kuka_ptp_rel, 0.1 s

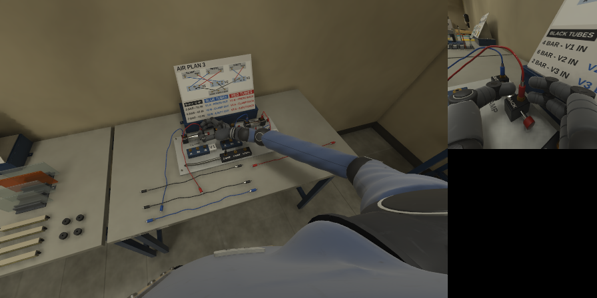R joints 27 43 -53 91 -11 13 131, 845 -100 62, 57 80 -18, 82 -57 3, 21, tips 0 -23 160, 15 20 160, -15 20 160. Torso joints 885. Base. Head -16 53. Camera 127 -28 829, 57 -17 -80, -28 -96 0

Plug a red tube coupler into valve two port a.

GRIP(24.6)
